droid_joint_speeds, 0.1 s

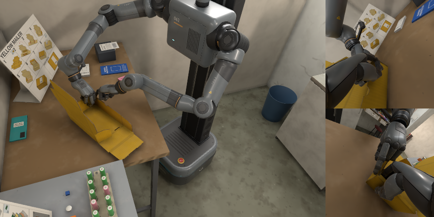R joints 50 59 -59 84 111 -65 -83, 570 -220 838, 10 0 -100, -22 97 -3, 4, tips 16 36 122, 24 57 123, 6 55 122, -14 43 56. L joints 35 18 -66 98 8 -47 19, 510 -155 853, 35 -8 -93, -43 87 -23, 0, tips 35 -77 94, 30 -110 120, 6 -40 64, -13 -38 59. Torso joints 672. Base. Camera 909 672 1743, -49 -49 -72, -75 66 5

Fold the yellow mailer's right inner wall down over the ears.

[0.00, 0.01, 0.00, 0.01, 0.00, 0.00, 0.00, 1.00, 0.000, 0.000, 0.000, 0.000, 0.000, 0.000, 0.000, 0.000, 0.000, 0.000, 0.000, 0.000, -0.16, 0.15, -0.03, 0.43, -0.13, -0.22, 0.05, 1.00, 0.000, 0.000, 0.000, 0.000, 0.000, 0.000, 0.000, 0.000, 0.000, 0.000, 0.000, 0.000, 0.000, 0.001, 0.000, 0.01]
